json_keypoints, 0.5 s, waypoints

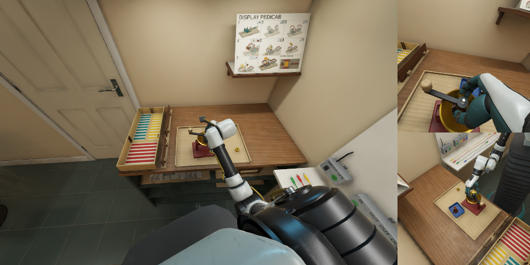R 498 -282 983, 25 32 -91, 79 -61 0, 36, tips 15 21 124, 24 72 125, 6 73 125, -10 40 65, -22 40 58. Camera 63 -36 1551, 61 -27 -74, -41 -91 0
{"arm": {"points": [468.1, -320.6, 1092.4, 476.0, -264.4, 983.0, 520.5, -298.9, 983.0], "thumb": [15.3, 21.1, 124.2], "index": [23.8, 72.2, 125.4], "middle": [6.4, 72.5, 125.0], "ring": [-9.7, 40.3, 65.4], "little": [-21.7, 39.8, 58.2]}}

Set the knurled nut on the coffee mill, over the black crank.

{"arm": {"points": [463.2, -337.5, 1115.1, 465.5, -285.3, 1003.5, 512.7, -315.8, 1004.3], "thumb": [15.4, 20.6, 124.2], "index": [24.3, 72.9, 125.3], "middle": [6.4, 72.6, 124.9], "ring": [-9.7, 40.3, 66.3], "little": [-21.3, 39.3, 59.3]}}
